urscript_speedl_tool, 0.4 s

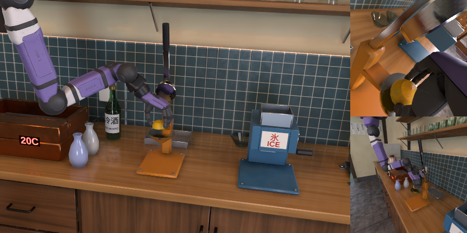R -41 520 1405, 4 100 1, 100 -4 -1, 44, tips 15 17 122, 21 75 123, 4 77 123, -12 70 119, -28 73 108. Base. Camera 706, 1 33 94, 100 -4 0

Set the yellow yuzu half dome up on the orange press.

speedl(in_tool([-0.005, 0.014, 0.032, 0.04, -0.01, 0.05]), a=5)
rq_move(173)
set_thumb([0.000, 0.000, 0.000])
set_index([0.000, 0.000, 0.000])
set_middle([0.000, 0.000, 0.000])
set_ring([0.000, 0.000, 0.000])
set_little([0.000, 0.000, 0.000])
set_base([0.000, 0.000, 0.000])
